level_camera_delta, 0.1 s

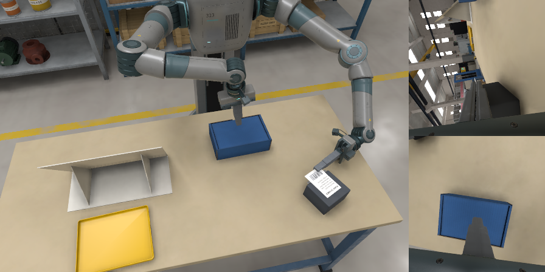R 105 876 776, 11 99 2, -97 11 -20, 0. L 413 991 619, -82 12 -55, 11 99 6, 0. Base. Camera 1068, -3 78 63, 100 4 0

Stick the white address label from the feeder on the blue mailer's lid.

R500500500 L500497500501500500500 B500500500
